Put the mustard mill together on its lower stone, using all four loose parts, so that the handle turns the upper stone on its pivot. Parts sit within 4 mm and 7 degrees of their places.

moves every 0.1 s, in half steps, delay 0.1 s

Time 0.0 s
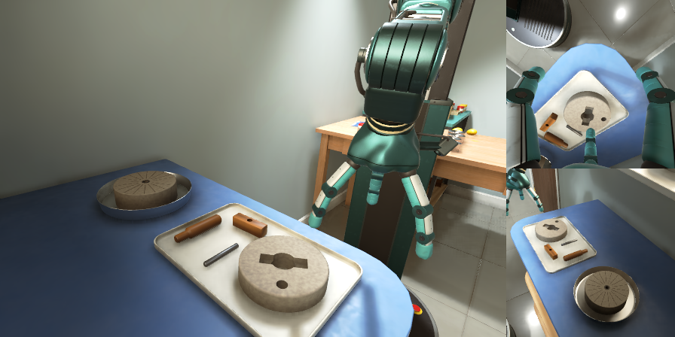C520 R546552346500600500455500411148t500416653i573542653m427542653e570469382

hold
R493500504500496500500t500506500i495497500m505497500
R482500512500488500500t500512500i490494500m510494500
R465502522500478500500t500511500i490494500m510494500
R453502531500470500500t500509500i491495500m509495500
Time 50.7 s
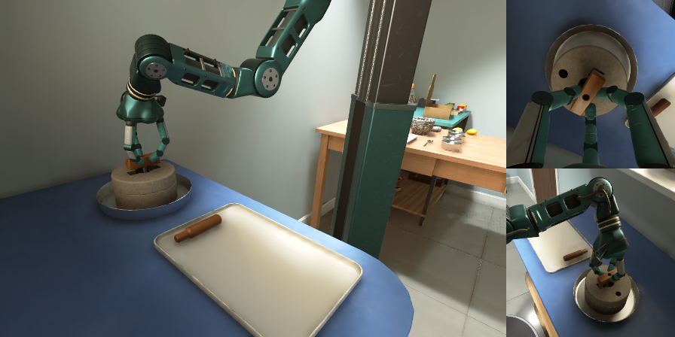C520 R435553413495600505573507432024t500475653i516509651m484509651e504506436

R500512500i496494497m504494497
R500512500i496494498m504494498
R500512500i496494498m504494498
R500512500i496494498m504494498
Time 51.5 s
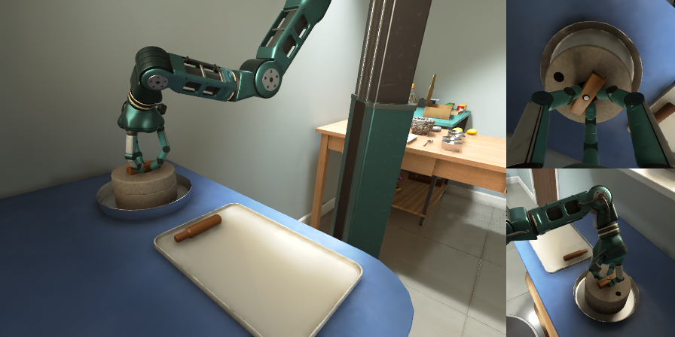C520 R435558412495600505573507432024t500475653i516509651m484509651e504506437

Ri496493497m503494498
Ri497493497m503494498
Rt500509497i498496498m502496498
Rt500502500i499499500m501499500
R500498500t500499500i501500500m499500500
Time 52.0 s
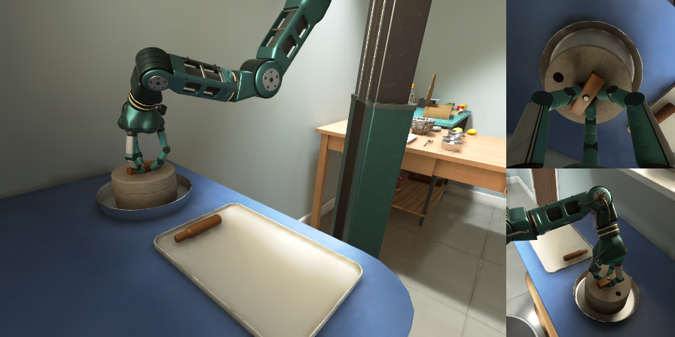C520 R435558412495600505573507432025t500475653i516509651m484509651e504506437

R500496500t500499499i501501500m499501500
R500496500t500499499i502501500m498501500
R500496500t500498499i503502500m497502500
R500496500t500494499i508504500m491505500
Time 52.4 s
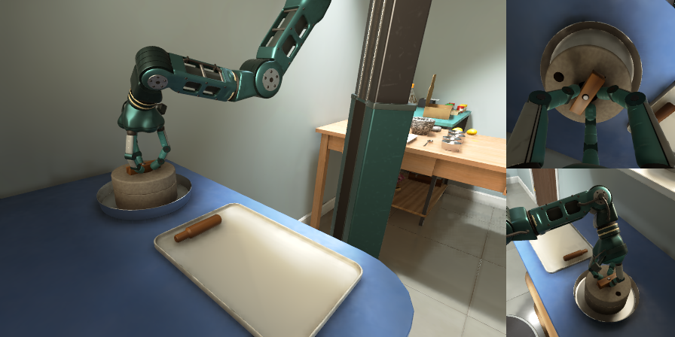C520 R435557412495600505573507432029t500472653i518510651m483510651e504506437

Ri508505501m491505500
Rt500498500m493504501
Ri504502501
Ri502501501
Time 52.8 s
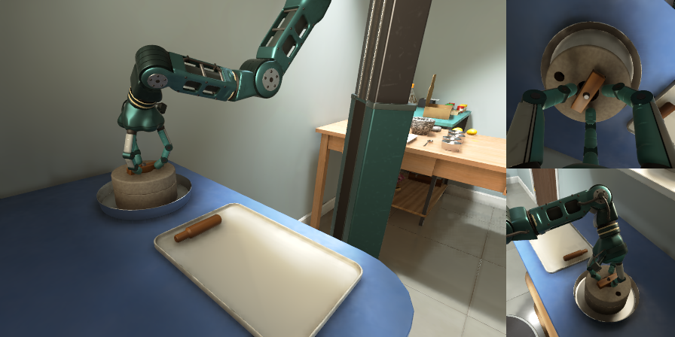C520 R435557412495600505573507432045t500468653i526515652m474515652e504506437

R500494500
R502478499
R509464490
R533460469
R556468451
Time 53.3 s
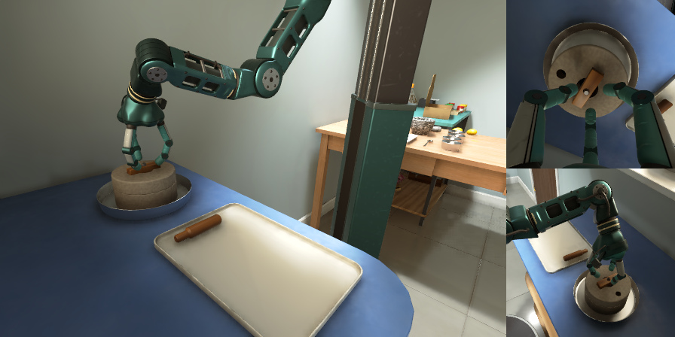C520 R436553412494600505573507432046t500468653i527515652m474515652e504506436

R574488437499500498500
R582506432
R584520433497502495500
R582530439
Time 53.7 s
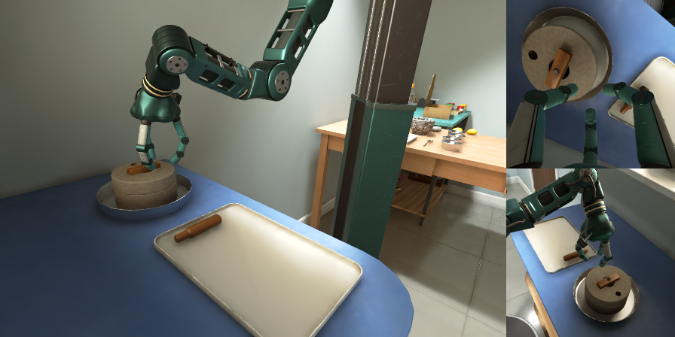C520 R450550400495600504573507432046t500468653i527515652m474515652e511507432

R581540442497500495500
R580546446497500495500
R578546448495500495500
R572542455
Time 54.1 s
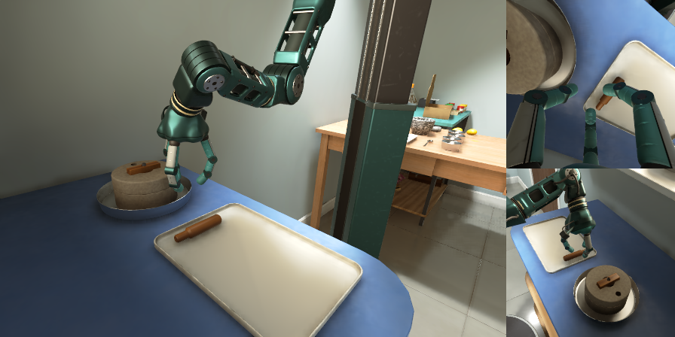C520 R467557388498600503573504432046t500468653i527515652m474515652e518509428

R557532465497500497500
R537520477
R520510489
hold
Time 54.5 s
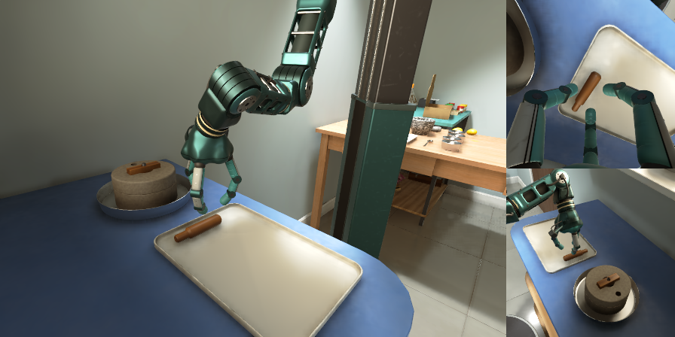C520 R479564380499600501573501431046t500468653i527515652m474515652e523509426

hold
hold
R498516499
R498534499499500498500
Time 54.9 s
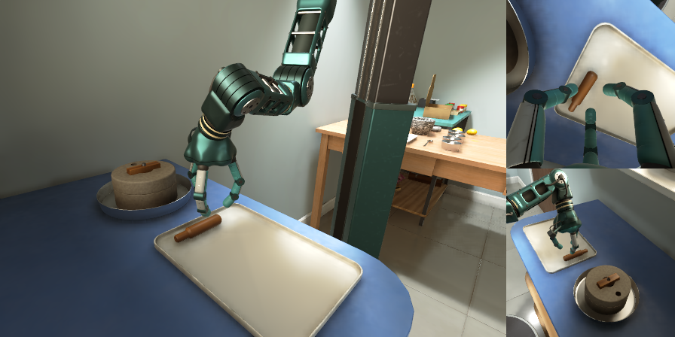C520 R480565380500600500573501431046t500468653i527515652m474515652e524509426

R498548499
R498548501
R499540502
R500526500
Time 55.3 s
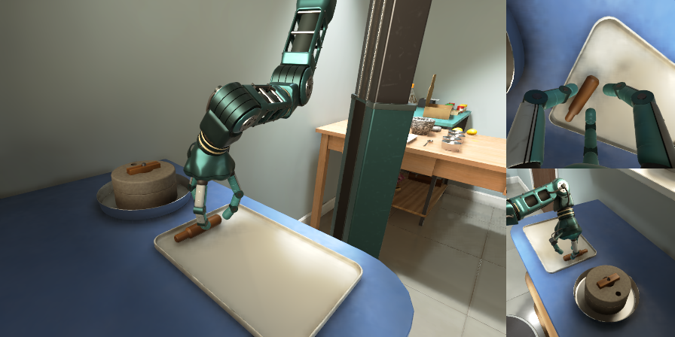C520 R480573380501600500573499431046t500468653i527515652m474515652e523509426

R500512500
R500504500
hold
Rt500504500i498499500m502499500
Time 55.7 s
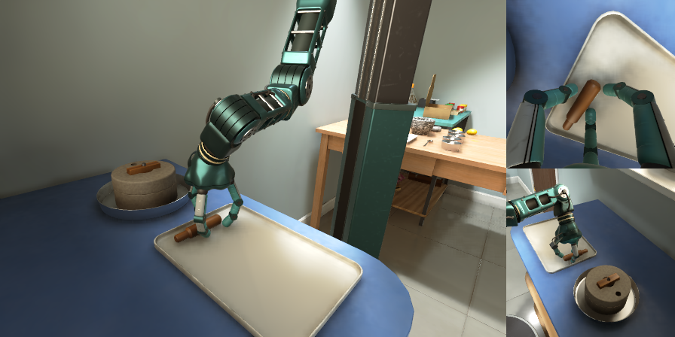C520 R480577380501600500573499431046t500468653i527515652m474515652e523509425

Rt500506500i496497500m504498500
Rt500506500
Rt500506500i496497500m504498500
Rt500506500i496497500m504498500
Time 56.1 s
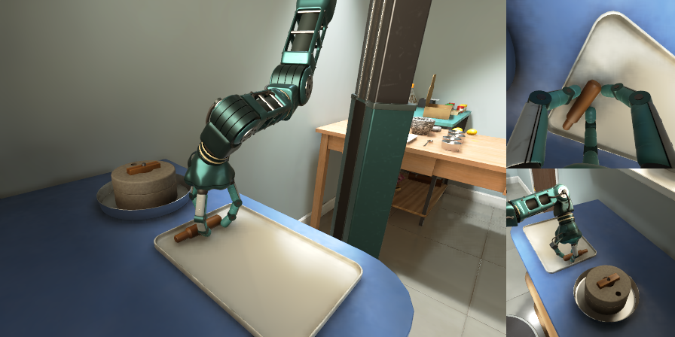C520 R480577380501600500573499431037t500474653i523513653m477513652e523509425

Rt500501499i495497500m504498500
Rt500500499i495497500m499500500
Ri494497500
Rt500508498i495497498m506496498
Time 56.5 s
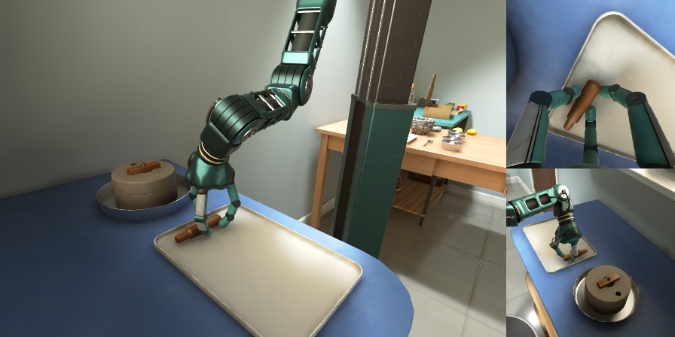C520 R480577380501600500573499431033t500474653i520511653m478513653e523509425

Rt500514495i491494494m513493494
Rt500518493i486492491m518490491
Rm513492493
Rt500517493i490493495m508494496
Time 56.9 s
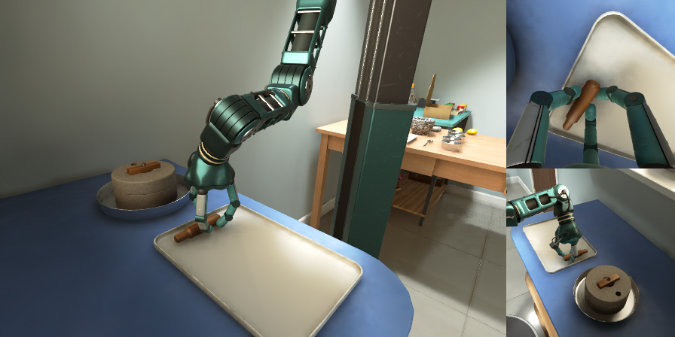C520 R480577380501600500573499431023t500475653i515508650m485509649e523509425

Ri490494495m509495496
hold
R500498500
R500484500
R498470499498504499500
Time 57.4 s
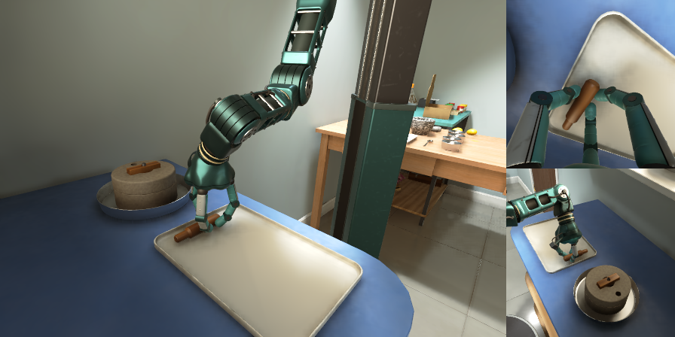C520 R480577380501600500573499431022t500474654i513508649m486508649e523509425

R490464499491512496500
R481466501484520492500
R475474502478524490500
R472480503474528489500
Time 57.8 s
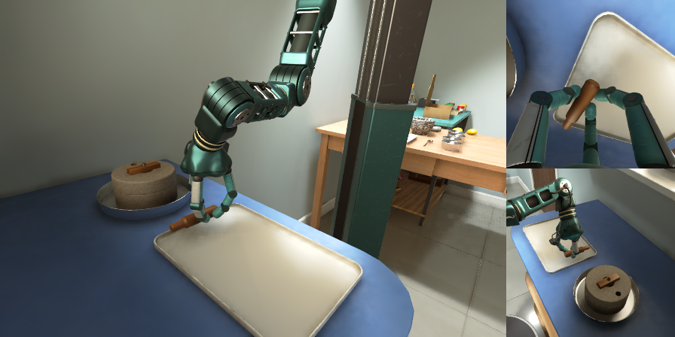C520 R478570380503600494567493426022t500474654i513508649m486508649e522509427

R470482505472530489500
R470482505474530489500
R469482507474528489500
R469480507474528489500i492495496m509494495
